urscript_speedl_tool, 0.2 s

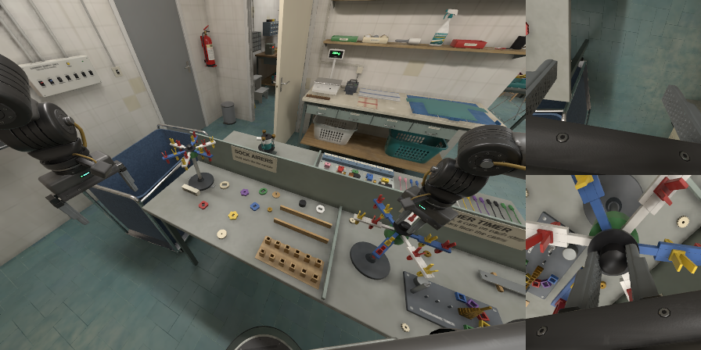R 445 489 290, 0 100 0, -45 0 89, 26. L -392 356 279, 0 100 0, -51 0 -86, 110. Base. Camera 1626, 0 69 73, 100 0 0

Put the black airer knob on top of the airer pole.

speedl(in_tool([0.001, 0.002, 0.002, 0.00, 0.00, 0.00]), a=5) # right
rq_move(255) # right
speedl(in_tool([0.000, 0.000, 0.000, 0.00, 0.00, 0.00]), a=5) # left
rq_move(0) # left
set_base([0.000, 0.000, 0.00])
